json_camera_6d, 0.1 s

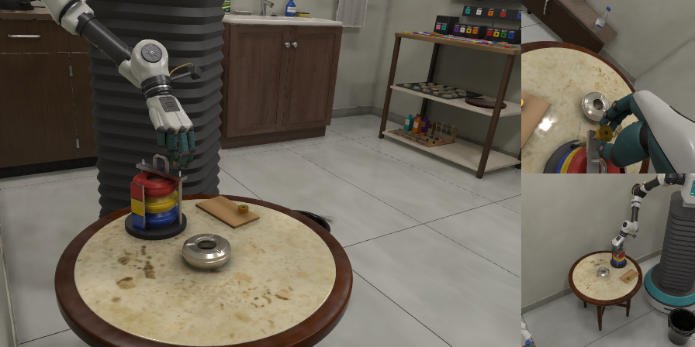R -178 -30 978, -6 92 38, 59 34 -73, 19, tips 14 31 124, 24 64 126, 6 64 125, -11 42 56, -22 42 51. Base. Camera 1030, 6 -92 -38
{"arm": {"position": [-0.178, -0.030, 0.978], "rotation": [0.801, -0.180, 0.571, 0.595, 0.342, -0.727], "gripper": 0.019, "thumb": [0.014, 0.031, 0.124], "index": [0.024, 0.064, 0.126], "middle": [0.006, 0.064, 0.125], "ring": [-0.011, 0.042, 0.056], "little": [-0.022, 0.042, 0.051]}, "base": [0.000, 0.000, 0.000]}

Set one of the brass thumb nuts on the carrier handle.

{"arm": {"position": [-0.178, -0.021, 0.982], "rotation": [0.801, -0.181, 0.571, 0.596, 0.341, -0.727], "gripper": 0.004, "thumb": [0.016, 0.046, 0.120], "index": [0.022, 0.055, 0.123], "middle": [0.006, 0.058, 0.122], "ring": [-0.011, 0.043, 0.056], "little": [-0.022, 0.042, 0.051]}, "base": [0.000, 0.000, 0.000]}
